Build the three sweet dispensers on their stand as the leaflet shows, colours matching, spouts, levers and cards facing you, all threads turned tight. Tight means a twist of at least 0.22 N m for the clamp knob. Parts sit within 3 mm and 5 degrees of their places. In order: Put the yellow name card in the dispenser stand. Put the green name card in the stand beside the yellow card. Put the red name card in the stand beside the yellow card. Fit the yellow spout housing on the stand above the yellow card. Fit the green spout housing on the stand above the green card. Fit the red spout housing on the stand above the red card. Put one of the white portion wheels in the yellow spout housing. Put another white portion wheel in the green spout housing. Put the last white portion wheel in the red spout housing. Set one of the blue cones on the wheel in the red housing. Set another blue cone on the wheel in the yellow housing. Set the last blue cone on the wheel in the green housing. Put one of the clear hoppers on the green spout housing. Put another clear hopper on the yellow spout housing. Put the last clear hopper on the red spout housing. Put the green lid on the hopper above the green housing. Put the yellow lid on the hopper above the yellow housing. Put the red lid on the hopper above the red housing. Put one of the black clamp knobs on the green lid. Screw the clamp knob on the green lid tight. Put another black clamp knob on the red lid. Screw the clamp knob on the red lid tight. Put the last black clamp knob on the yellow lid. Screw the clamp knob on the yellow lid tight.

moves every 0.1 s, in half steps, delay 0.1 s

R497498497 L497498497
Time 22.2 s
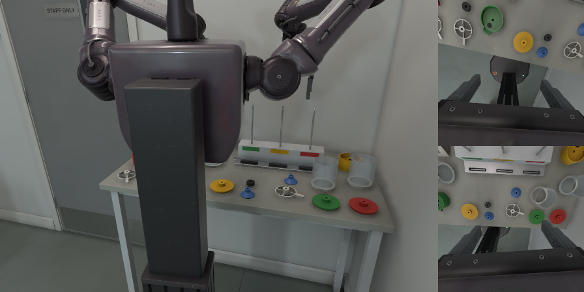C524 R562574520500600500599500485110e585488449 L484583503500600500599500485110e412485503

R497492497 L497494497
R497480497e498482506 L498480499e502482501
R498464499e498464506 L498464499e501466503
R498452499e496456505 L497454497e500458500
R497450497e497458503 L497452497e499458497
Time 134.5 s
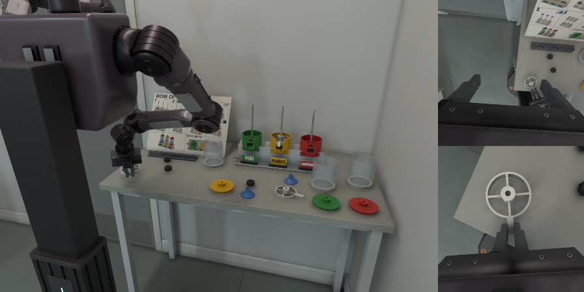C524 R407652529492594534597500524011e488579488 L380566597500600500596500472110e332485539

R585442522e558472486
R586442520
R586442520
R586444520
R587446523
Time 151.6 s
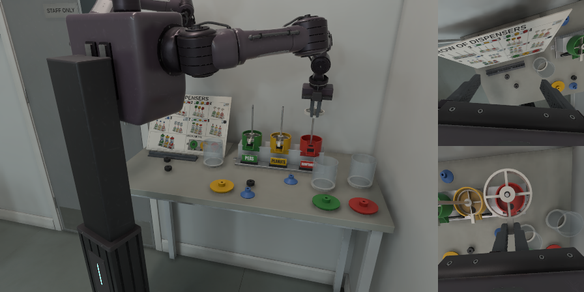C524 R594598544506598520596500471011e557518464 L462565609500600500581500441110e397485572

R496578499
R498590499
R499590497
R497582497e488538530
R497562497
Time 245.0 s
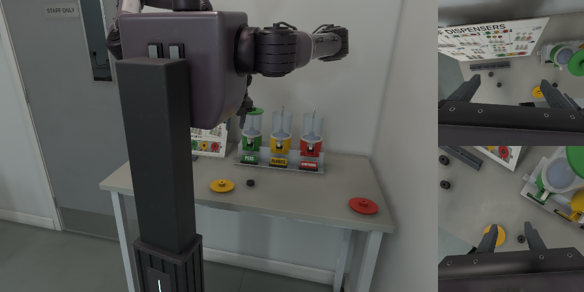C524 R512610538491597523594500535048e583525492 L479565600500600500589500455110e422485552

R464576431484470492500
R467578434484470490500
R470582439485470489500e449536531
R474584447485472489500
R480580458488476492500
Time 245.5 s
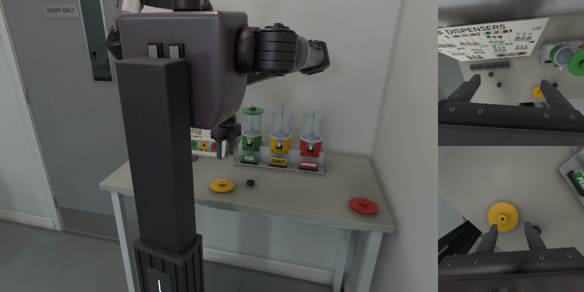C524 R502633520496600506580499561048e572536499 L479565600500600500589500455110e422485552

R487570470493482496500
R494552481497492497500
R499534491
R501518496
hold
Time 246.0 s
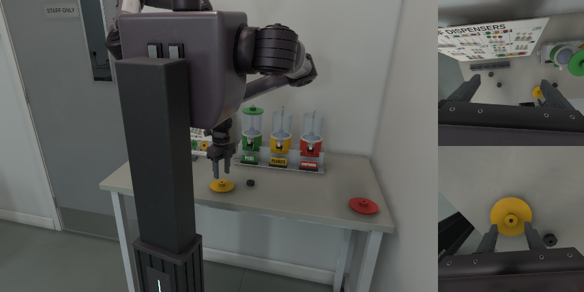C524 R499649515500600500573500569048e564545502 L479565600500600500589500455110e422485552

hold
hold
hold
R501516498
R501532498
R501534498
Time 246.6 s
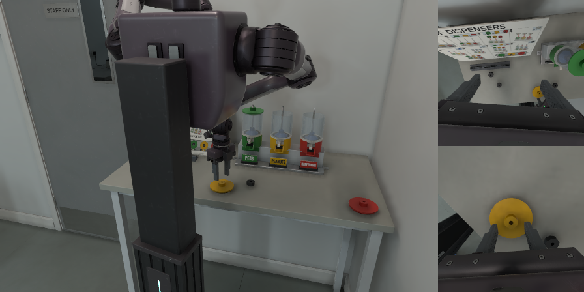C524 R499652515500600500573500569048e564547502 L479565600500600500589500455110e422485552

R499530497500498500500
R499524497e491508501
R501518496e493504502
R501510498
hold
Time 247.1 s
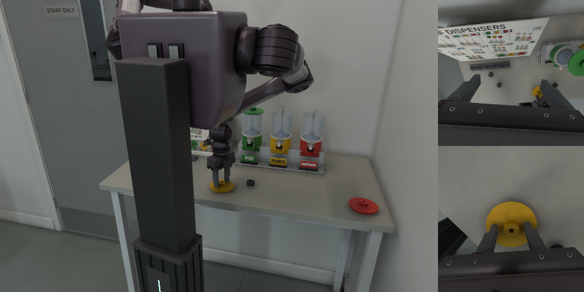C524 R499659515500600500572500569048e561551501 L479565600500600500589500455110e422485552

hold
R503498497500500500460
R503498497500500500460
R501498498502500501460
hold
R501498496500502500460
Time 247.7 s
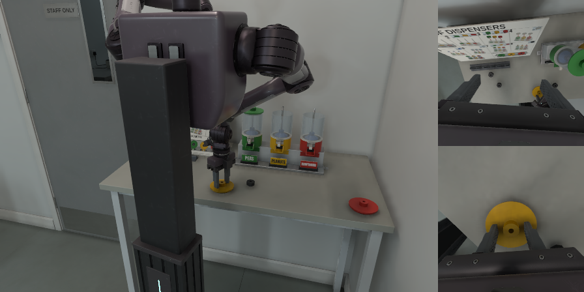C524 R499659515500600500572500569040e561551501 L479565600500600500589500455110e422485552

hold
R501500498500500500500
hold
hold
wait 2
R501482498
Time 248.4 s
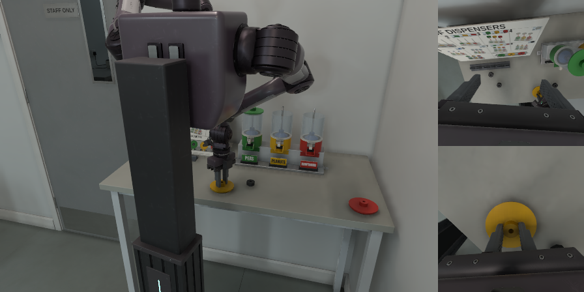C524 R499659515500600501573500569027e561551501 L479565600500600500589500455110e422485552

R503460499
R511434504500502500500
R521416511500506500500e529448501
R533410522500512500500
R539412528500514500500
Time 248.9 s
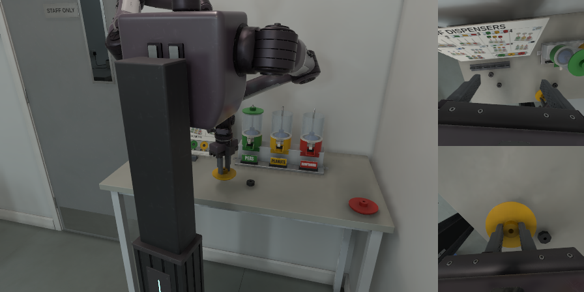C524 R502643517500600501575500566027e566543501 L479565600500600500589500455110e422485552

R545414534500514500500
R551416538500516500500e534432486
R554420539500516500500e530420487
R556422540500516500500e523420482
R558426541500516500500e520422479
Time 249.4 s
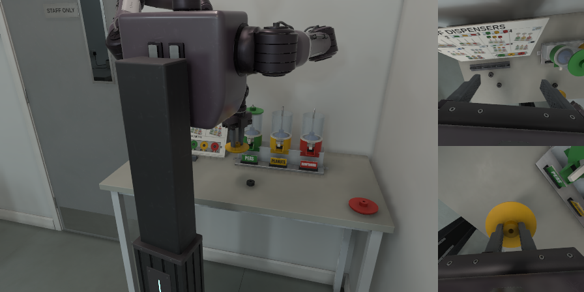C524 R516620528500600501584500554027e576525498 L479565600500600500589500455110e422485552

R561426544500516500500e511420479
R562430546500514500500e510434478
R564436547500514500500e511460479
R568440548500516500500e504460482
R569444551500516500500e493454489
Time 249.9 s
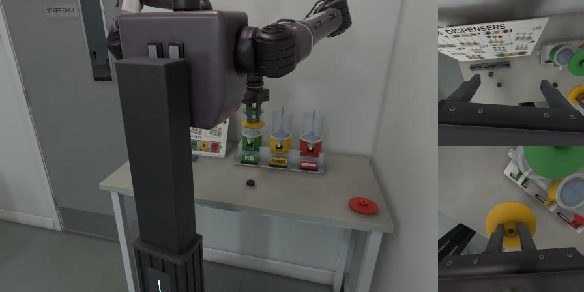C524 R534601541499600500591500541027e581506491 L479565600500600500589500455110e422485552

R573448554501516498500e491468495
R574454556501516498500e489482503
R576462555500514500500e484490509
R576468555500512500500
R568478550503510499500
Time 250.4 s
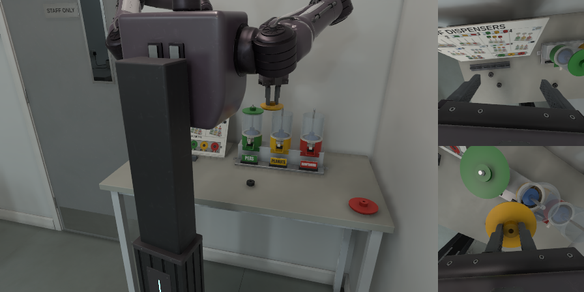C524 R555588558499600500596501527027e579498489 L479565600500600500589500455110e422485552

R558488541501506498500
R539502528501502498500
R522512516
R509512503
hold
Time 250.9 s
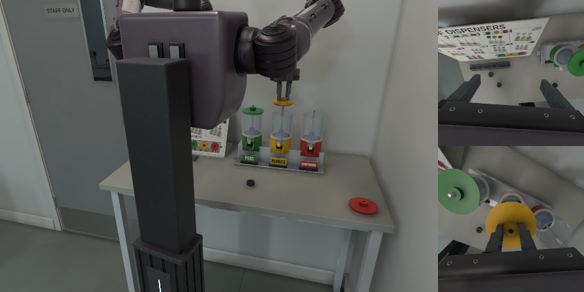C524 R566588567500600500597500524027e575500493 L479565600500600500589500455110e422485552

hold
hold
R499502496
R499510497
R499514497
